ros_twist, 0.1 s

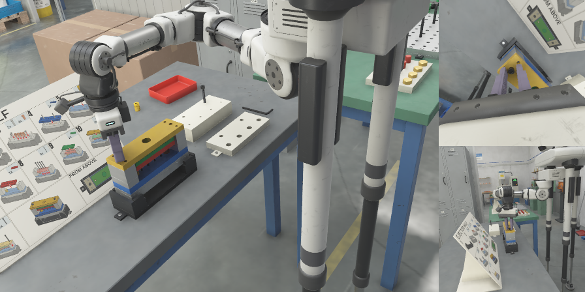R 555 239 161, 0 0 -100, 85 -53 0, 21. Base. Camera -157 702 698, 55 -62 -56, -79 -61 -10

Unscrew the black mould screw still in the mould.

twist: {linear: {x: -0.001, y: 0.004, z: 0.000}, angular: {x: 0.00, y: 0.00, z: -2.13}}
gripper: {position: 0.021}
cmd_vel: {linear: {x: 0.000, y: 0.000}, angular: {z: 0.00}}
